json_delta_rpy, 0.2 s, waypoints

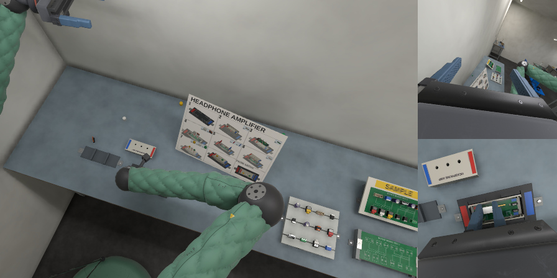R 643 -114 55, 38 -2 -92, -4 -100 0, 21. L 893 24 660, 15 -99 -7, -98 -16 14, 110. Camera 374 -404 1230, 39 5 -92, 26 -96 5

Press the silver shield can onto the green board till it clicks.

{"right": {"position": {"x": -0.2, "y": 0.0, "z": -0.9}, "grip": 0.10}, "left": {"position": {"x": 0.3, "y": 0.1, "z": -0.2}}}
